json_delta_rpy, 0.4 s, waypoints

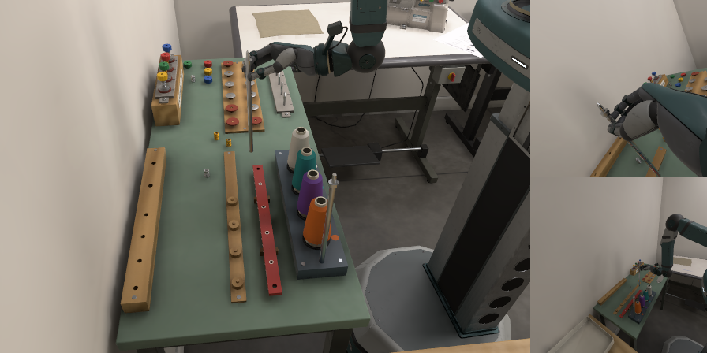R 586 -91 1099, 89 40 -23, 41 -91 -2, 5, tips 14 36 124, 22 57 123, 4 55 121. Base. Camera 669 683 1513, -11 -74 -67, -99 14 0

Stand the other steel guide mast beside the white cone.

{"arm": {"position": {"x": -106.7, "y": -20.8, "z": -7.4}, "rotation": {"roll": 0.5, "pitch": 0.6, "yaw": -6.1}, "grip": 0.00, "thumb": {"thumb_x": 0.1, "thumb_y": 7.7, "thumb_z": -2.2}, "index": {"index_x": -0.3, "index_y": -3.1, "index_z": -1.2}, "middle": {"middle_x": 0.6, "middle_y": -3.0, "middle_z": -1.4}}, "base": {"forward": 0.2, "left": 0.0, "turn_left": 0.0}}
